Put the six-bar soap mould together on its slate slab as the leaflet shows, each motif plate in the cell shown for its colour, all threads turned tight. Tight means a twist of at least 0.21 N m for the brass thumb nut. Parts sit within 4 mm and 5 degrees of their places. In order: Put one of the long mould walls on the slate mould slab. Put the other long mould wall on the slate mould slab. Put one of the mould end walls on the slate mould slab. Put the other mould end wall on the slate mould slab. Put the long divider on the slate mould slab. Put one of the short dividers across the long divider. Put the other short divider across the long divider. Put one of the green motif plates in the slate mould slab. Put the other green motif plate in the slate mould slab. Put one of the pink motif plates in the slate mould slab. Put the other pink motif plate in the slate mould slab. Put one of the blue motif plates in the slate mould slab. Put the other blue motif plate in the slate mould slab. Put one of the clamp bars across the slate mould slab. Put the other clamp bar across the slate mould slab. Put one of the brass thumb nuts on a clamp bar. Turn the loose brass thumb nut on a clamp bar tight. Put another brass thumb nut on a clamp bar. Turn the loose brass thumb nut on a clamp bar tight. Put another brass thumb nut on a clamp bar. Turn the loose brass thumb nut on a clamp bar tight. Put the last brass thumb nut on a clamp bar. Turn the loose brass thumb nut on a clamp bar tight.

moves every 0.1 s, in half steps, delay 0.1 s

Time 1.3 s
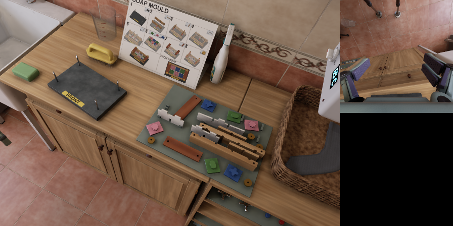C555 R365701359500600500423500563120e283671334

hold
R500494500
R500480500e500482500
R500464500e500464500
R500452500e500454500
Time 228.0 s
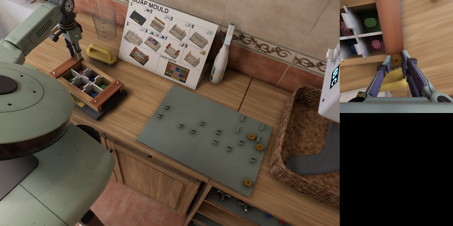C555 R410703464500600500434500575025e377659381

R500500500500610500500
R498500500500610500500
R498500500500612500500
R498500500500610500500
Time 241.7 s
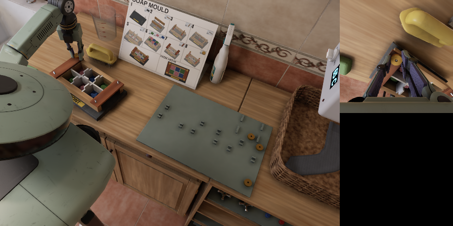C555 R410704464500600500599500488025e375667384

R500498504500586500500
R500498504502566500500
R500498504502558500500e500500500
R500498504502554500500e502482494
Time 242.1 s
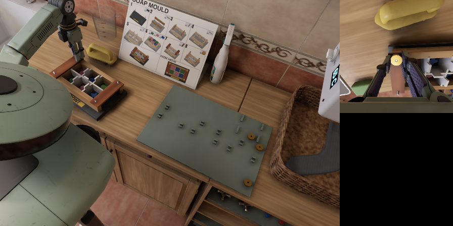C555 R410704464500600500575500434025e375667384

R500498504502556500500
R500498504500556500500
R500498504500556500500
R500498504502554498500
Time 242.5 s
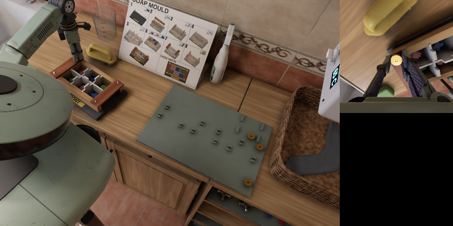C555 R410704464499600499541500409025e376666384

R500498504502540498500
R500498504502526500500
R500500500500496500500
hold
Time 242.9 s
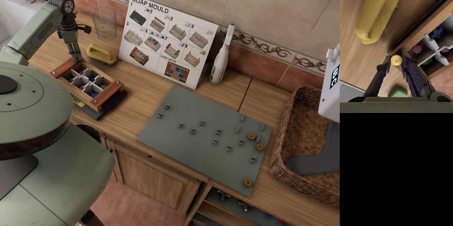C555 R410704464500600500518500402025e375668384

hold
hold
hold
R500500500500498500513
hold
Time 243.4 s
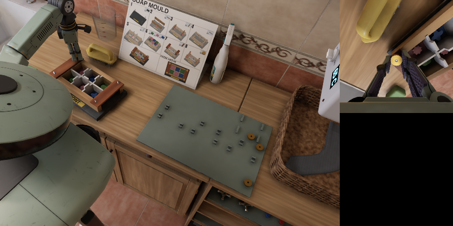C555 R410704464500600500522500403025e375667384

hold
hold
hold
hold
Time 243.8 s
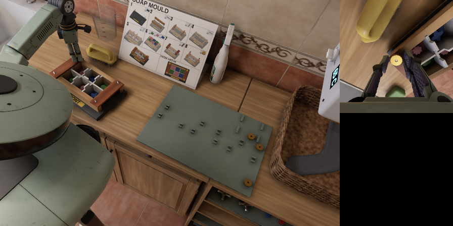C555 R410704464500600500523500403038e375667384

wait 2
R500480500
R506462496500500500504
R531460477500504500500
R561470454500508500500
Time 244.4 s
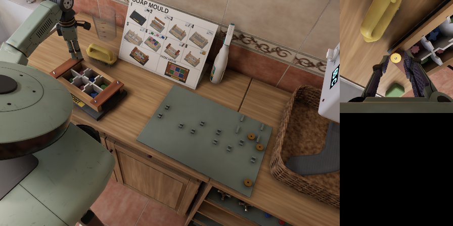C555 R411699463500600500523500403040e376665384

R582482437500510500500
R596494429500512500500
R602500425498514500500
R598502425498516498500
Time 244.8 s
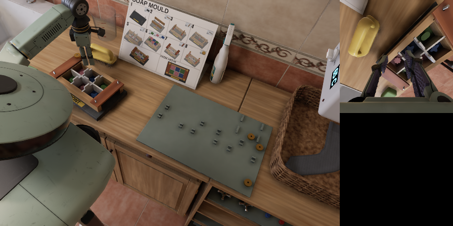C555 R429696449499600501515501401042e376662382

R600502425498516498500
R602500423498514498500
R602500423498514498500
R598502425498514498500
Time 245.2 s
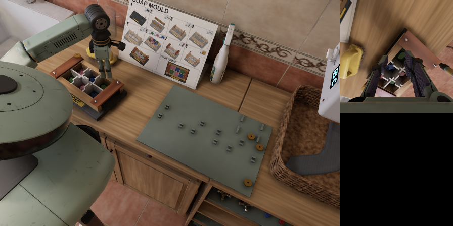C555 R450696433499600500504500400042e378659383

R602504425498516498500
R602504425498516500500e548490546
R602504425500516498500e556502556
R600504425500514498500e562494552
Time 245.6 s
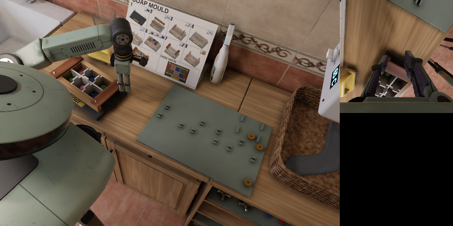C555 R469696418499600500493500400042e386656391

R600506425498514498500e571478544
R602506423498516498500e586488553
R602506425498516498500e596500559
R600506427498514498500e608508559
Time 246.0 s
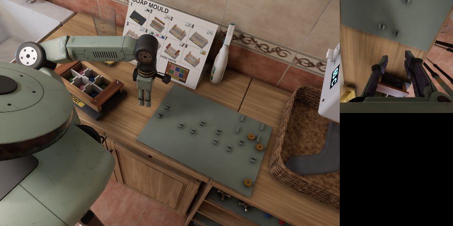C555 R493698400499600500481500402042e402653402

R600506423500514498500e618508552
R600506425500514498500e621500538
R600506425498514498500e631510532
R602506423498516498500e637506518
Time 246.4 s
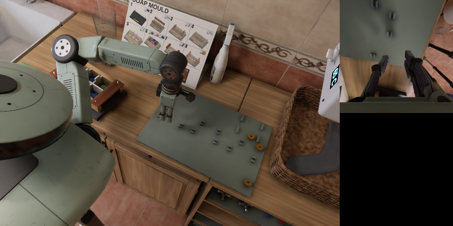C555 R515699384499600500471500404042e427653412

R600506427500516498500e636516510
R600506427500514498500e636518500
R602508423500514498500e631506482
R600508425500514498500
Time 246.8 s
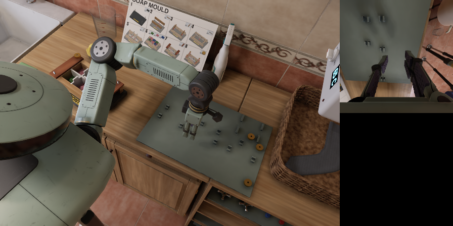C555 R536700367499600500460499408042e458656414

R600506425500516498500
R598508427500516498500
R598514427500514498500
R598522429500514498500
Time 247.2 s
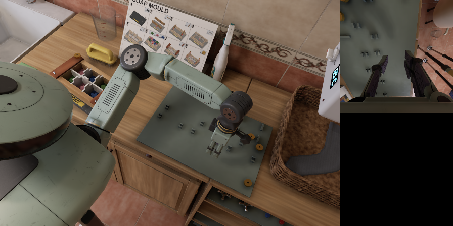C555 R558702351499600500450499413042e484654405

R600528427500516496500
R596532429500514496500
R588530435500512498500
R572526448500510498500
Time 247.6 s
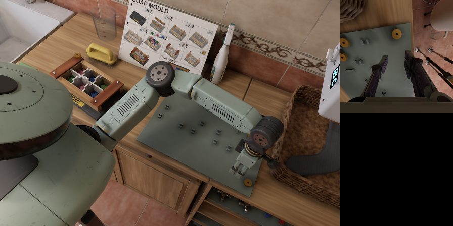C555 R578708335499600500441499419042e505658391

R549526464500508496500
R527526483
R512520496
R504512500
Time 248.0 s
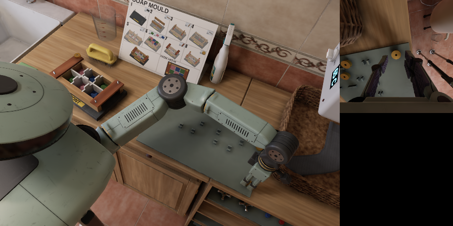C555 R587713328500600500438500422042e515662381

R502508500
hold
hold
hold
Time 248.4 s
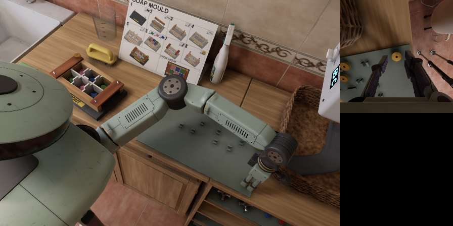C555 R588715328500600500438500422042e515663381

R500512500500502500500
R500524500
R500526500
R500520500
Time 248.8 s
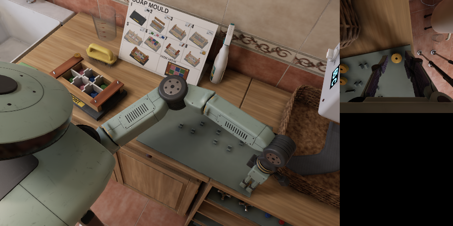C555 R588718328500600500437500422042e515664382

R500514500
R500510500
hold
hold
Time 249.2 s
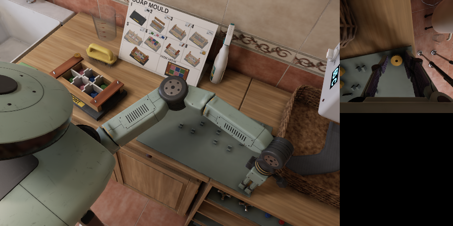C555 R588721328500600500437500422042e516665382

R500500500500500500460
R500500500500500500460
R500500500500500500460
R500500500500500500462
hold
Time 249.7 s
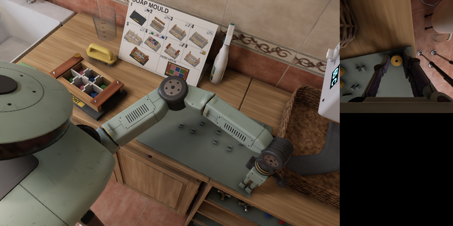C555 R588721328500600500437500422031e516666382

hold
hold
hold
R492482504
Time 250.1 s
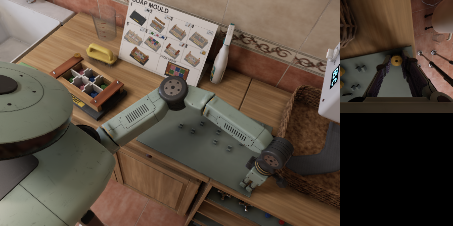C555 R588721328500600500437500422026e516666382

R480464511500494500500
R455454525498472500500
R429454540498450502500
R412454549500438502500e430478562
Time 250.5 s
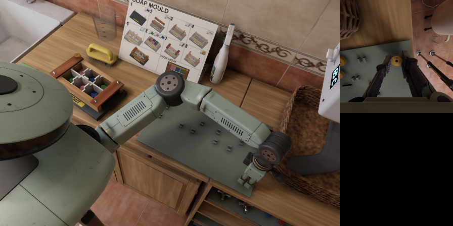C555 R585716330501600500441501420026e511661386

R404452553500430502500e422484565
R400456557500428502500e414486563
R396460557500428502500e410494561
R394474559500428502500e400492555
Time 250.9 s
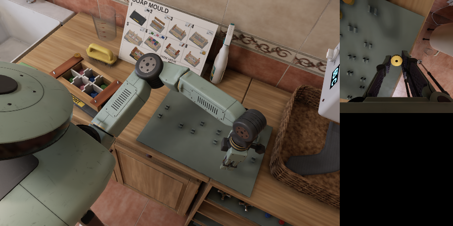C555 R563705342501600500491500400026e494657400

R394488559500428504500e387484548
R388492562498426504500e381494544
R388492560498426502500e383514542
R392494560500428502500e379512530
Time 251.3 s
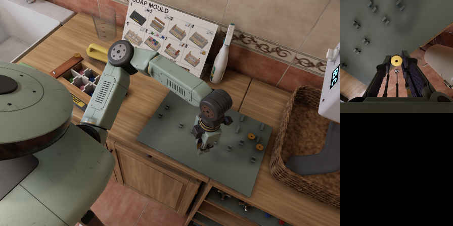C555 R539701355501600500544499410026e469655411

R392496562500428504500
R392494560498430504500
R392494560498430502500
R390494562500426502500e349504477
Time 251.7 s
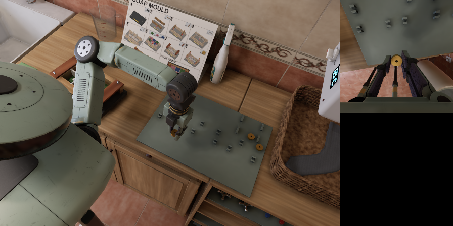C555 R519700366501600500580499440026e440656415

R390494560500426502500e355510463
R394494557500430502500
R396494557500432502500e366500428
R394494559500430502500
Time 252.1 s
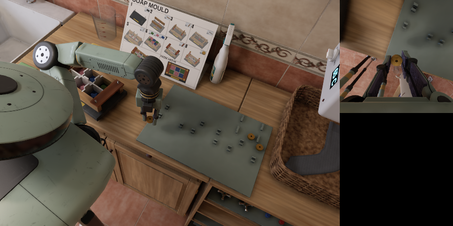C555 R492698381501600500600499496026e408658408

R392494560500428502500
R392494562500428502500
R392494562500428502500
R390494562500428500500
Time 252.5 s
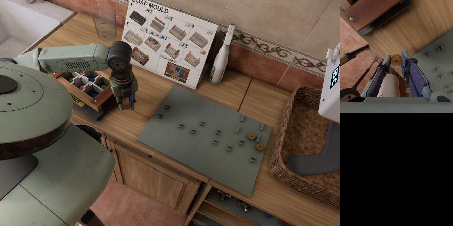C555 R472697392501600500591499541026e382660389

R388494562500428500500e438490392
R388496562500426502500e455476393
R388496562500426502500
R392498562502428502500
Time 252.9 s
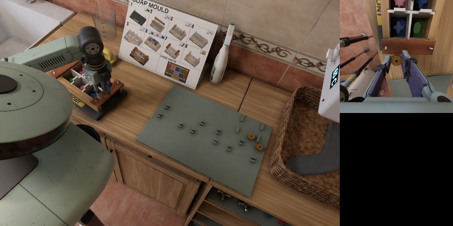C555 R446696407501600500551500586026e368660367

R388498564502428502500
R390498562500428502500
R390498560500428502500e491506476
R388498562502428502500e494508488
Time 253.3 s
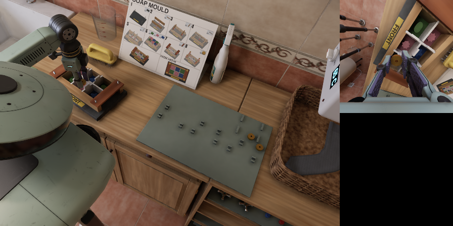C555 R422696420501600499500501600026e364658354

R390500562502428502500e498502494
R402500555500436502500e500504506
R415500547500444502500e500506510
R441508534502462502500
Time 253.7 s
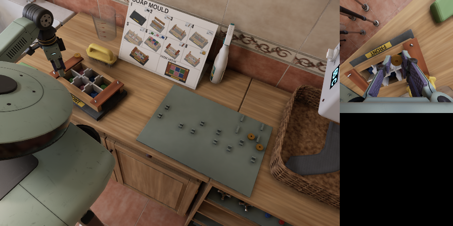C555 R399695432501600499450501587026e364660354

R465516519502480502500
R484518509
R496512504
R500506502
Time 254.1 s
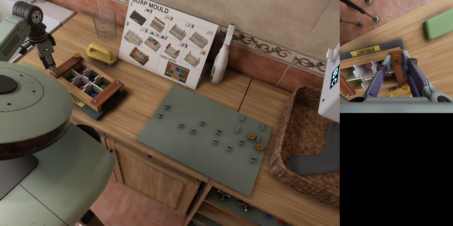C555 R390698437500600500435500576026e363661354

R500504500
hold
hold
hold
